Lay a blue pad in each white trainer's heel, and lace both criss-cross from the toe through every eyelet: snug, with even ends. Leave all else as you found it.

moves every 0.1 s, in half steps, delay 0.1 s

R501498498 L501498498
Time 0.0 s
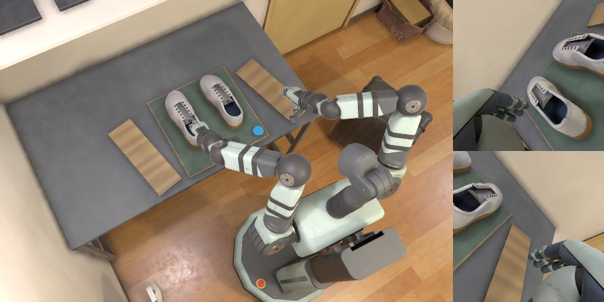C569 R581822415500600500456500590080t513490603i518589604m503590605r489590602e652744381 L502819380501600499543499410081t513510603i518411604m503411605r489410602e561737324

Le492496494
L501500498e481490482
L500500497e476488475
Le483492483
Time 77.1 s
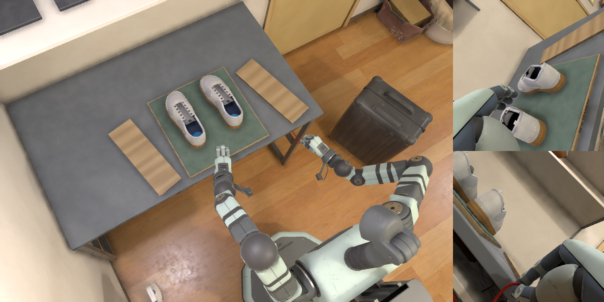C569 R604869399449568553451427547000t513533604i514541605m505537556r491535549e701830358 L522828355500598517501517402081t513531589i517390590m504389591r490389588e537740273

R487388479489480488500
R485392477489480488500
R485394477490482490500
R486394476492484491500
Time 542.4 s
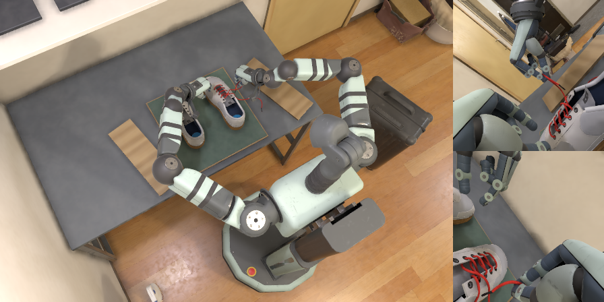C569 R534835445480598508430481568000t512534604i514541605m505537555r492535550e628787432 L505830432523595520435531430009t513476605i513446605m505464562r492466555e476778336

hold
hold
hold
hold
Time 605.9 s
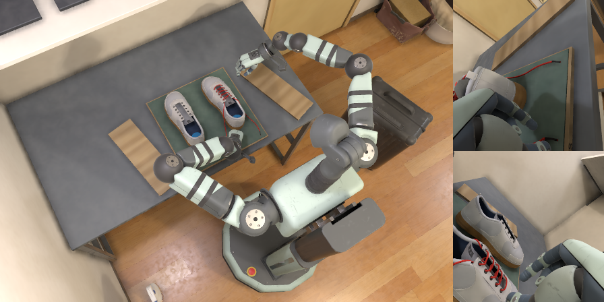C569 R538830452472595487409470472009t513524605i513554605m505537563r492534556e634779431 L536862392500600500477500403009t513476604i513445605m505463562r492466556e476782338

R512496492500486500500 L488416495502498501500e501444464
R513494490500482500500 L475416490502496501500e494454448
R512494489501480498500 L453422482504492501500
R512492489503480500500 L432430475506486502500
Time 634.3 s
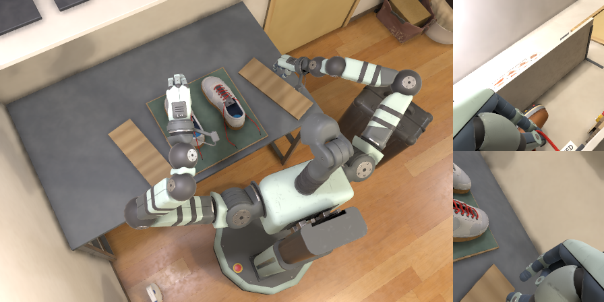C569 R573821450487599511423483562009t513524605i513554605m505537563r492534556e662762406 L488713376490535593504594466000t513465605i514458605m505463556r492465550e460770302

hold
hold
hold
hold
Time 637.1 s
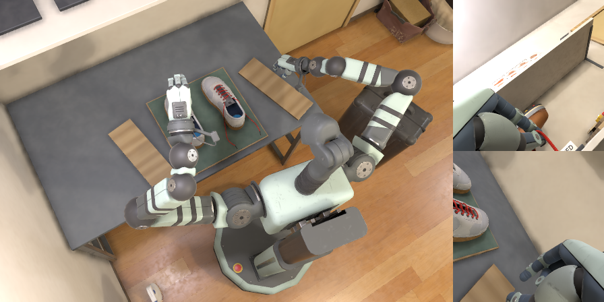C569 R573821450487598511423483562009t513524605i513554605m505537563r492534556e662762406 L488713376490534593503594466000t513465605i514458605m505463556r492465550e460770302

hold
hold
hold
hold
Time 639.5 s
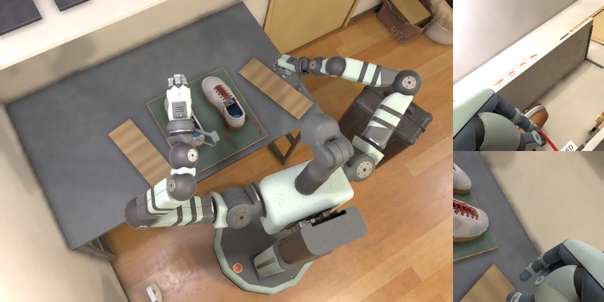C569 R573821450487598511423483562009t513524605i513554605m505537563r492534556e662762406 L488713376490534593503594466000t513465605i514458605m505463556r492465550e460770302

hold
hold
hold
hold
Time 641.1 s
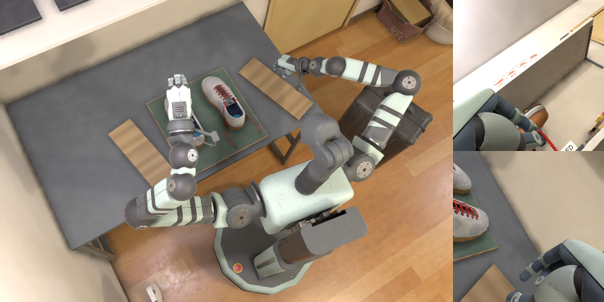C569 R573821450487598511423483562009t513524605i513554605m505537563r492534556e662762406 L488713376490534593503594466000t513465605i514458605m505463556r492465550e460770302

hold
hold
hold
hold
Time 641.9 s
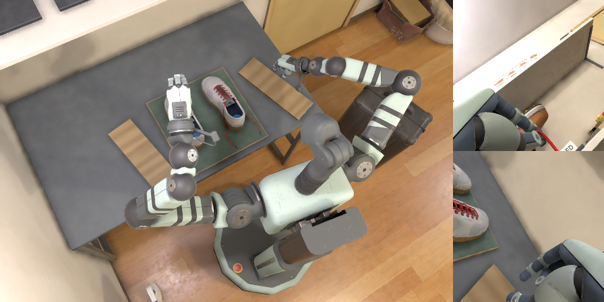C569 R573821450487598511423483562009t513524605i513554605m505537563r492534556e662762406 L488713376490534593503594466000t513465605i514458605m505463556r492465550e460770302

hold
hold
hold
hold
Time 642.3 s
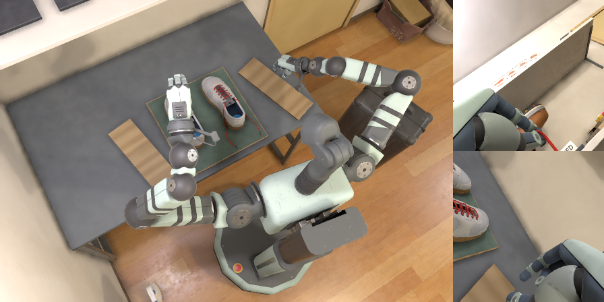C569 R573821450487598511423483562009t513524605i513554605m505537563r492534556e662762406 L488713376490534593503594466000t513465605i514458605m505463556r492465550e460770302

hold
hold
hold
hold
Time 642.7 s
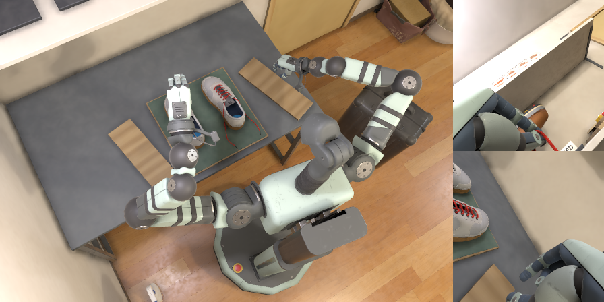C569 R573821450487598511423483562009t513524605i513554605m505537563r492534556e662762406 L488713376490534593503594466000t513465605i514458605m505463556r492465550e460770302

hold
hold
hold
hold
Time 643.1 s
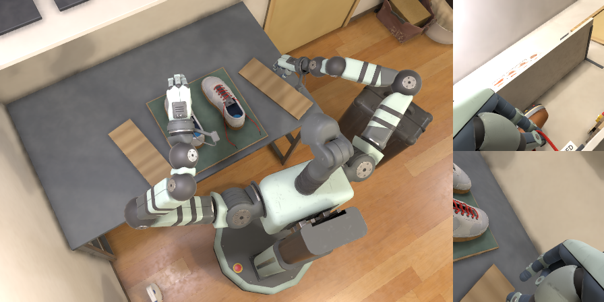C569 R573821450487598511423483562009t513524605i513554605m505537563r492534556e662762406 L488713376490534593503594466000t513465605i514458605m505463556r492465550e460770302

hold
hold
hold
hold
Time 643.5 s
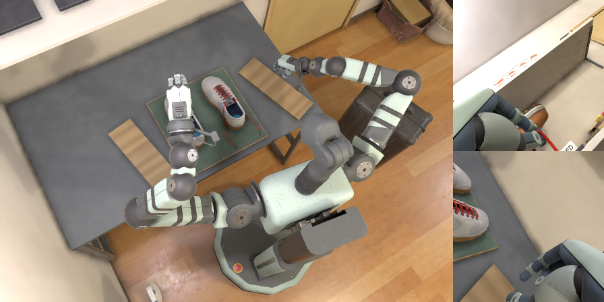C569 R573821450487598511423483562009t513524605i513554605m505537563r492534556e662762406 L488713376490534593503594466000t513465605i514458605m505463556r492465550e460770302

hold
hold
hold
hold
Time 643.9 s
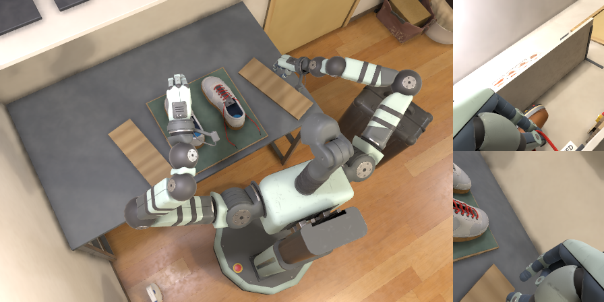C569 R573821450487598511423483562009t513524605i513554605m505537563r492534556e662762406 L488713376490534593503594466000t513465605i514458605m505463556r492465550e460770302

hold
L504498501
L507498504500502500500 B499502502
L512498507 B499504503
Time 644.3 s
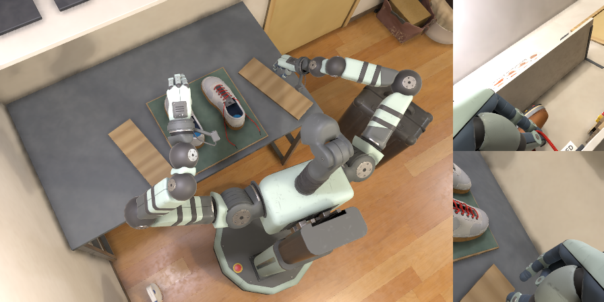C569 R573821450487598511423483562009t513524605i513554605m505537563r492534556e662762406 L489713376490534593503594466000t513465605i514458605m505463556r492465550e460770302

L514500509 B498506504
R500498497 L514500511500502500500 B498507505
L520500517 B497509506
L523498519501504498500 B497510507
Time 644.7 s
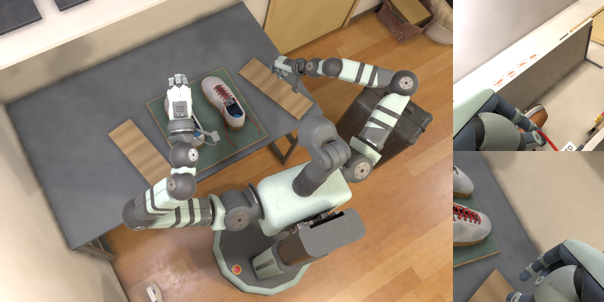C569 R569821448487598511423483561009t513524605i513554605m505537563r492534556e660762405 L489713376490535593503594465000t513465605i514458605m505463556r492465550e458769301

L528498523 B497511508
L529500524502504501500 B497512509
L534500528502504501500 B496514510
L533500530500504500500 B496515510
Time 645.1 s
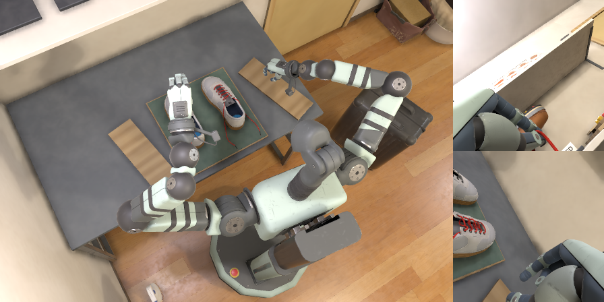C569 R562821445486598510421483559009t513524605i513554605m505537563r492534556e654762404 L489713376490534594503594466000t513465605i514458605m505463556r492465550e456766299

L537498531500504500500 B495515511
L537498531500506500500 B495515511
L539498535500506500500 B495516511
L540498536500506500500e508484538 B495517511
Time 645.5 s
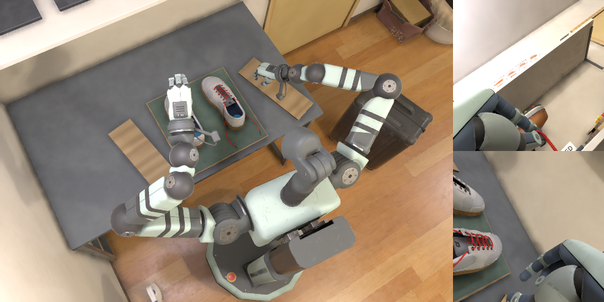C569 R553821440486598510419483557009t513524605i513554605m505537563r492534556e646762402 L489713376491534593504594466000t513465605i514458605m505463556r492465550e453762296

L538500536502504501500e510484542 B495517512
L537500533502504501500 B495516512
L539498532500504500500 B496516512
L540498533500506500500 B496516511
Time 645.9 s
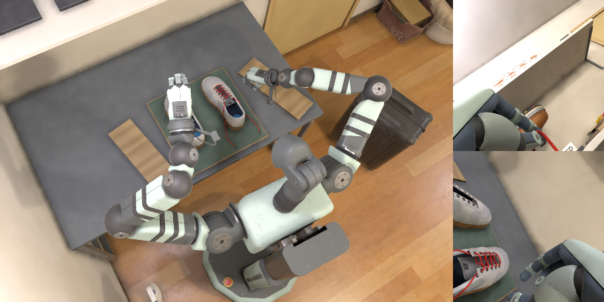C569 R543821434486599510418483554009t513524605i513554605m505537563r492534556e637762400 L489713377490534593503594466000t513465605i514458605m505463556r492465550e450759295

L537498531 B495515511
L533500530500504500500 B495514510
L534498525500504500500 B496513510
L531500525500504500500 B497513509
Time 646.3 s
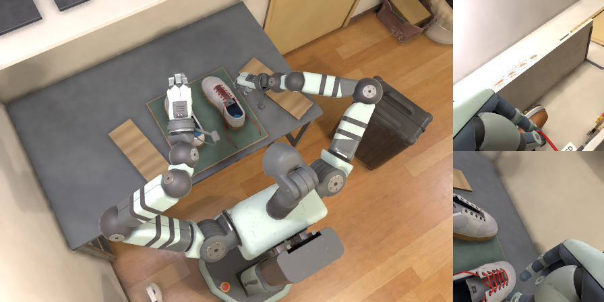C569 R534821429485598509416483551009t513524605i513554605m505537563r492534556e630762397 L489713377491535593503594466000t513465605i514458605m505463556r492465550e448755292

L525500523500504500500 B497511508
L522500521 B497510507
L521498515502502501500 B497508506
L520498511 B498507505
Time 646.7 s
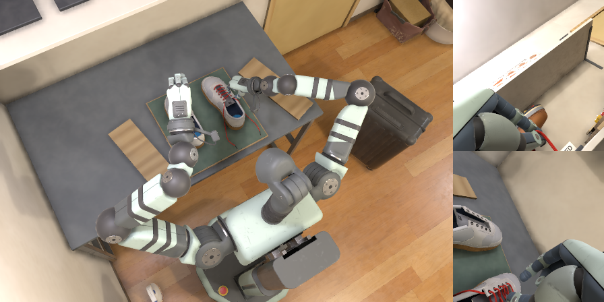C569 R528822425485599509415483549009t513524605i513554605m505537563r492534556e623762395 L489713377490535593503594465000t513465605i514458605m505463556r492465550e447752291

L514498509500502500500 B499505503
L509500508 B499504502
L505500504e500504513
hold
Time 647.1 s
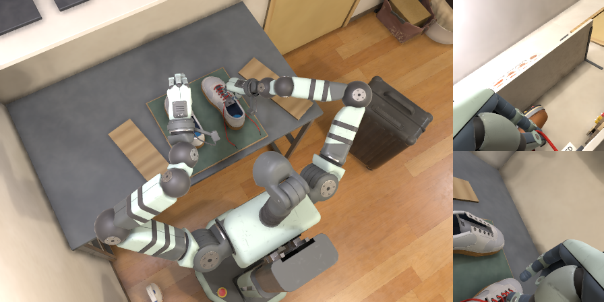C569 R525821423485598509414483549009t513524605i513554605m505537563r492534556e621762394 L489713377491535593503594466000t513465605i514458605m505463556r492465550e446751290

hold
hold
hold
hold
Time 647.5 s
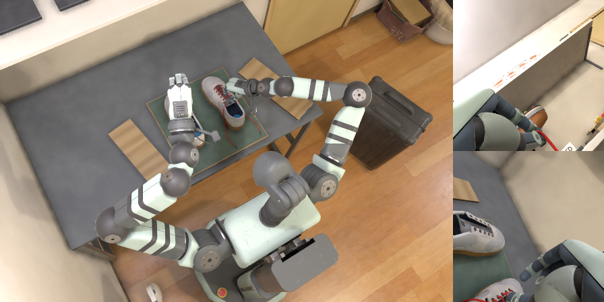C569 R525821423485598509414483549009t513524605i513554605m505537563r492534556e621762394 L489713377491535593503594466000t513465605i514458605m505463556r492465550e446752291

hold
hold
hold
hold
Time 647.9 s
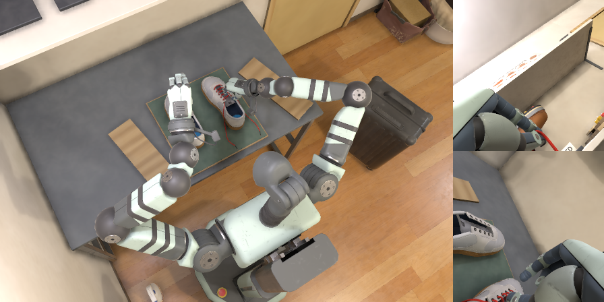C569 R525821423485598509414483549009t513524605i513554605m505537563r492534556e621762394 L489713377491535593503594466000t513465605i514458605m505463556r492465550e446752291

hold
hold
hold
hold
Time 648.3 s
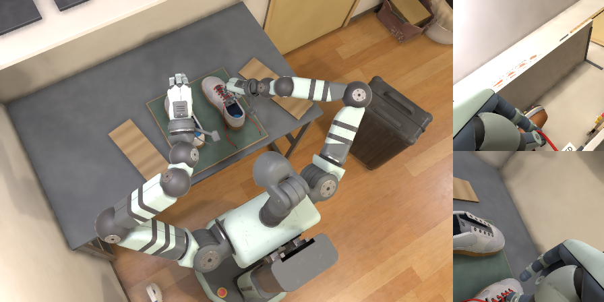C569 R525821423485598509414483549009t513524605i513554605m505537563r492534556e621762394 L489713377491535593503594466000t513465605i514458605m505463556r492465550e446752291

hold
hold
hold
hold
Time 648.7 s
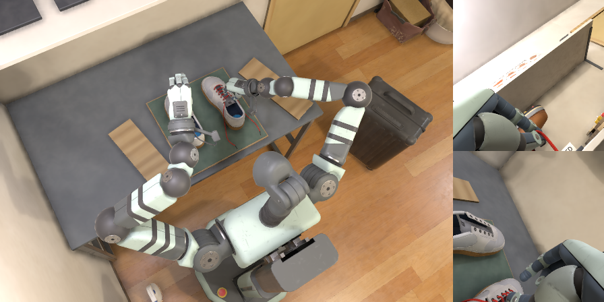C569 R525821423485598509414483549009t513524605i513554605m505537563r492534556e621762394 L489713377491535593503594466000t513465605i514458605m505463556r492465550e446752291

hold
hold
hold
hold
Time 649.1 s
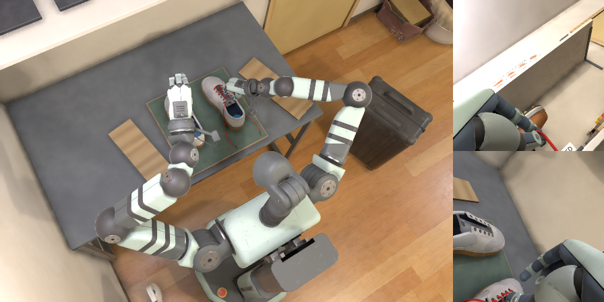C569 R525821423485598509414483549009t513524605i513554605m505537563r492534556e621762394 L489713377491535593503594466000t513465605i514458605m505463556r492465550e446752291

hold
hold
hold
hold
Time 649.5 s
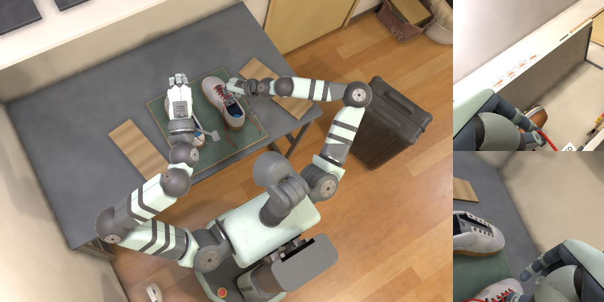C569 R525821423485598509414483549009t513524605i513554605m505537563r492534556e621762394 L489713377491535593503594466000t513465605i514458605m505463556r492465550e446752291

hold
hold
hold
hold
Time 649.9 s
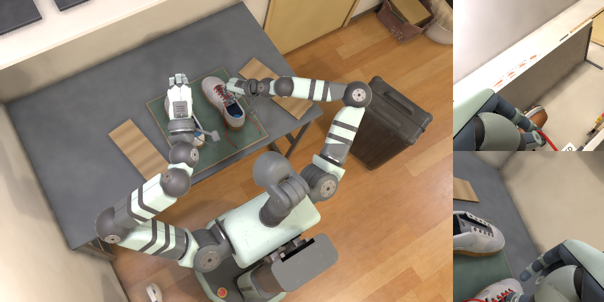C569 R525821423485598509414483549009t513524605i513554605m505537563r492534556e621762394 L489713377491535593503594466000t513465605i514458605m505463556r492465550e446752291

hold
hold
L510508498
L521518499
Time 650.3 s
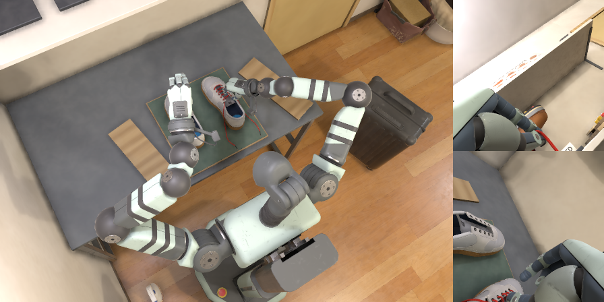C569 R525821423485598509414483549009t513524605i513554605m505537563r492534556e621762394 L489713377491535593503594466000t513465605i514458605m505463556r492465550e446752291

L530528499
L530532499
L524540494
L507548488497500500500e495502481
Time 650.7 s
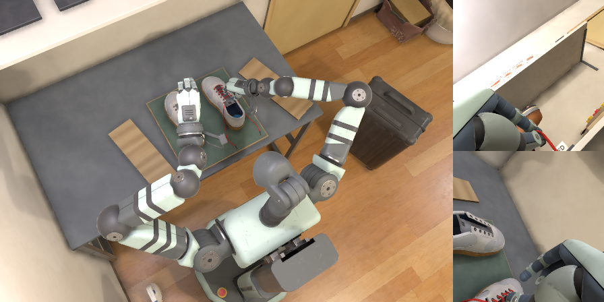C569 R525821423485598509414483549009t513524605i513554605m505537563r492534556e621762394 L494719377490535593503594466000t513465605i514458605m505463556r492465550e447750292

L485554480493500499500
L469556475491500498500
L459562474488502498500
L455568476484502497500
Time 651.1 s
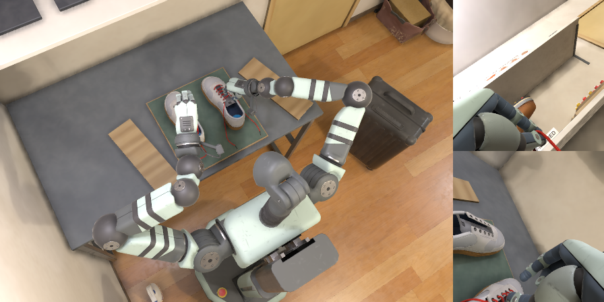C569 R525821423485598509414483549009t513524605i513554605m505537563r492534556e621762394 L491731373491539592504592461000t513465605i514458605m505463556r492465550e445753287

L454576477481500498500
L454584477478500498500
L453588479476500498500
L453586479476500498500
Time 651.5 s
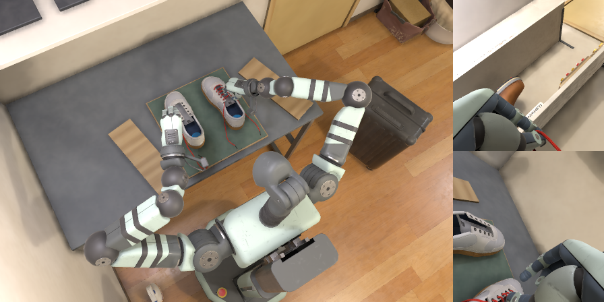C569 R525821423485598509414483549009t513524605i513554605m505537563r492534556e621762394 L481748369492551586505586449000t513465605i514458605m505463556r492465550e438763277

L451588478476500498500
L453588479477500497500
L451588480477500497500
L451588480476500498500
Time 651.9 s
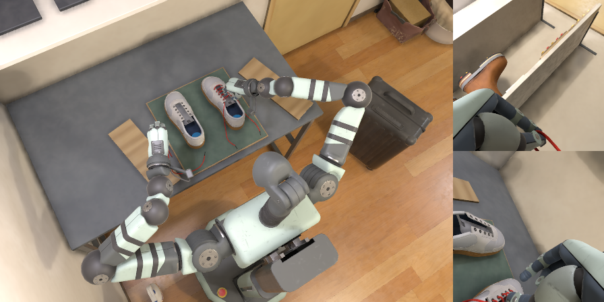C569 R525821423485598509414483549009t513524605i513554605m505537563r492534556e621762394 L471767365493565576506576435000t513465605i514458605m505463556r492465550e434775266

L451588480476500498500
L451588480476500498500
L452588489477498497500
L452588499480494496500
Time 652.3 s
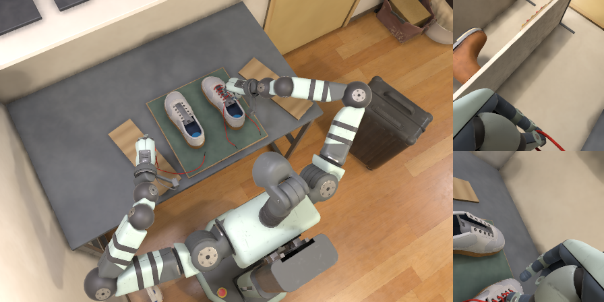C569 R525821423485598509414483549009t513524605i513554605m505537563r492534556e621762394 L460785361494577564507564424000t513465605i514458605m505463556r492465550e434786256

L452584520484490497500
L453580539488486498500
L457576552490482500500e482508550
L457574558493480499500
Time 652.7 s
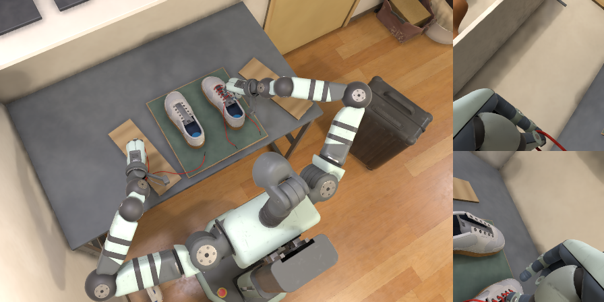C569 R525821423485598509414483549009t513524605i513554605m505537563r492534556e621762394 L449803367491583554515555418000t513465605i514458605m505463556r492465550e434790256

L459572559496480499500
L457570558496480499500
L457568558494482501500
L456566560497484500500
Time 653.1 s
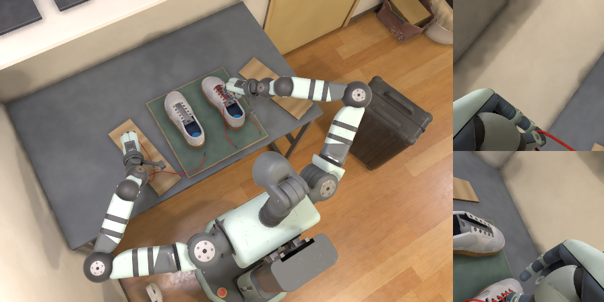C569 R525821423485599509414483549009t513524605i513554605m505537563r492534556e621762394 L440818380484586549527551419000t513465605i514458605m505463556r492465550e431792268

L453566560502488501500
L450566560503490503500
L449564559503490503500e498536553
L450564560503490503500e503536559
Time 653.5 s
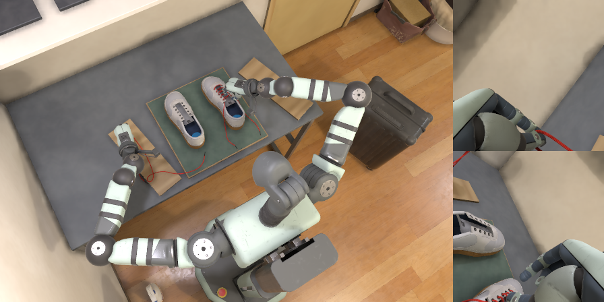C569 R525821423485598509414483549009t513524605i513554605m505537563r492534556e621762394 L430832393480586547534552421000t513465605i514458605m505463556r492465550e429796279

L449564562506490502500e507538563
L451562563506492502500e511536566
L450562560505492504500e515534570
L449562562505492504500e521538575
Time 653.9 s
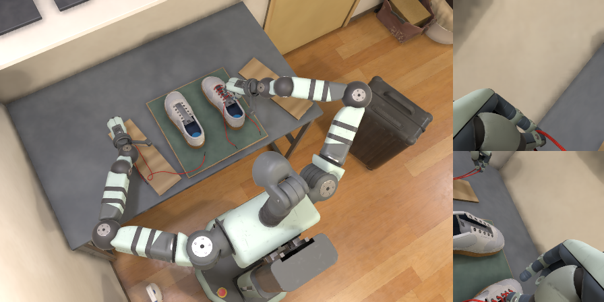C569 R525821423485598509414483549009t513524605i513554605m505537563r492534556e621762394 L419846407476584549538554425000t513465605i514458605m505463556r492465550e431804292

L449562562506492502500e529542578
L449562562504492501500e538544583
L450552560503494503500
L452544559
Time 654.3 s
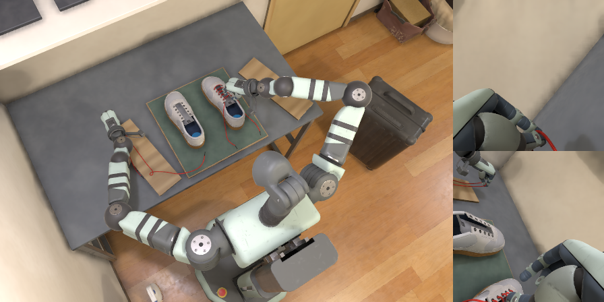C569 R525821423485599509414483549009t513524605i513554605m505537563r492534556e621762394 L408859420472582549541557429000t513465605i514458605m505463556r492465550e436812307

L461534548
L469522534
L483510517
L493502505
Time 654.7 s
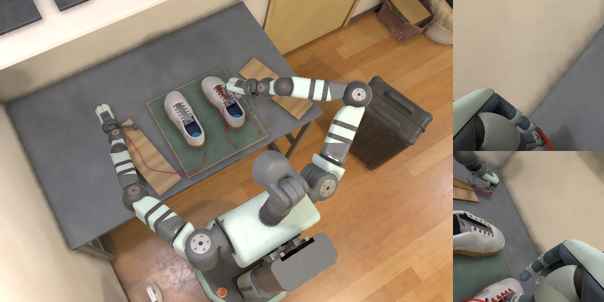C569 R525822423485598509414483549009t513524605i513554605m505537563r492534556e621762394 L400866429471582549541557429000t513465605i514458605m505463556r492465550e447818323

hold
hold
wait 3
L502496494
hold
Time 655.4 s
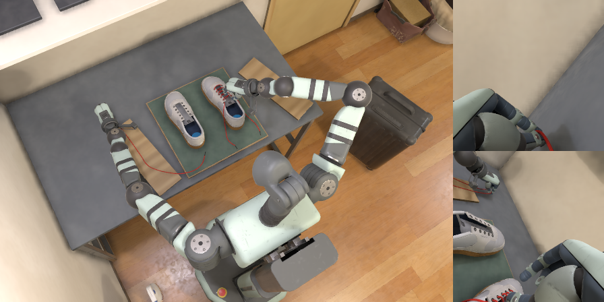C569 R525821423485598509414483549009t513524605i513554605m505537563r492534556e621762394 L399866430471582549541557429000t513465605i514458605m505463556r492465550e450819326

hold
hold
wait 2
Lt501495498i501504498
Lt500503499i499495500m500500503r500501503
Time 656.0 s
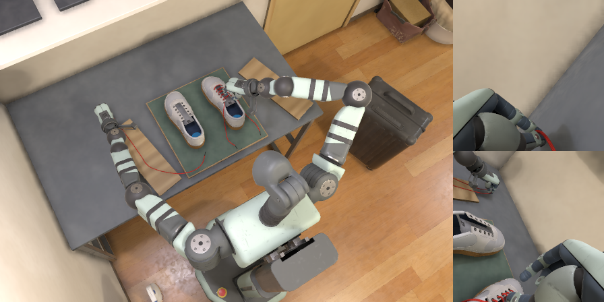C569 R525821423485598509414483549009t513524605i513554605m505537563r492534556e621762394 L399866430471582549541557429000t513465605i514458605m505463556r492465550e449819325

Lt500511499i499488500m500500505r500501505
Lt500512500i498487500m500500505
Li499490500m500500502r500500503
Lm500500502
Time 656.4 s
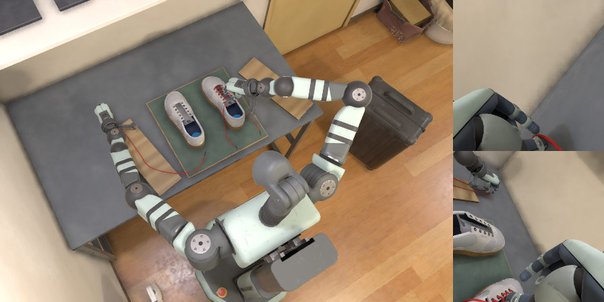C569 R525821423485598509414483549009t513524605i513554605m505537563r492534556e621762394 L399866430471582549541557429004t513473604i513449605m505463560r492466554e449819325

Li500498500
hold
L501488496
L501472496
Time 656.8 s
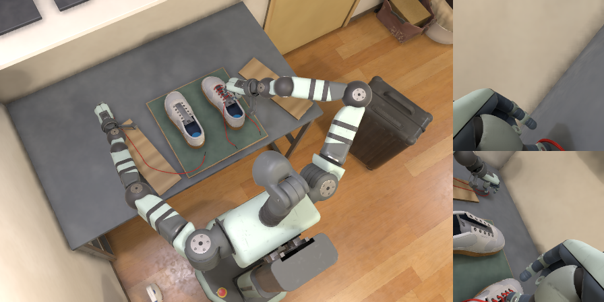C569 R525821423485598509414483549009t513524605i513554605m505537563r492534556e621762394 L399866430471582549541557429012t512478605i513444605m505463562r492466555e449819325

L506454489498504499500
L515444482494510498500
L525446469487518497500
L539456459483528496500e460456448
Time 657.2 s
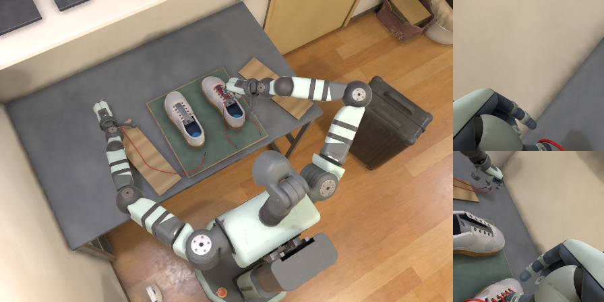C569 R525821423485598509414483549009t513524605i513554605m505537563r492534556e621762394 L401857427474583548539555426012t512478605i513444605m505463562r492466555e444812320

L545464452480532496500e465460445
L548468451478534495500
L547466453478534495500
L547466453478534495500
